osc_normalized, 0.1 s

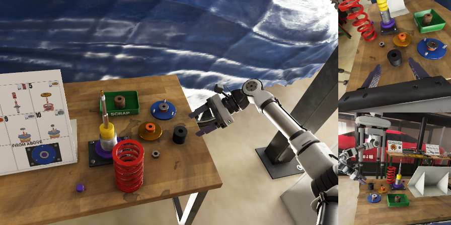R 758 -179 816, 13 78 -61, 99 -15 1, 74. Camera 320 185 1446, 60 -34 -73, -40 -91 10

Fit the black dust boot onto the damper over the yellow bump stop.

[0.006, 0.021, -0.016, 0.000, 0.000, 0.000, -0.34]
